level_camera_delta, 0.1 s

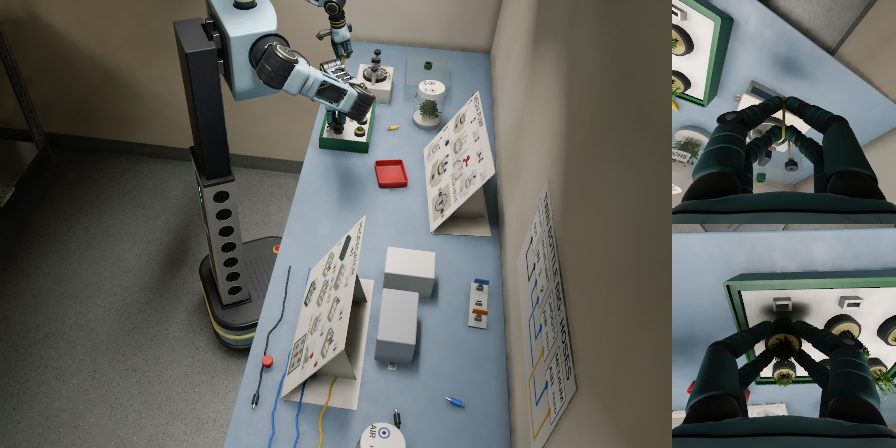R 38 1346 1828, 12 99 0, 15 -1 99, 17, tips 18 -17 130, 19 16 130, -19 18 131, -19 -19 130. L 56 1258 2148, 16 99 7, -36 0 93, 0, tips 19 7 131, 19 -8 131, -19 -8 131, -19 7 131. Base. Camera 1425, 2 71 70, 100 -2 0

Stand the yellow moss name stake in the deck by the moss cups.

R499518500500500500485t499509497i502487495m502482493r502517493 L500500500t500495498i500507497m500506497r500495498 B500500500
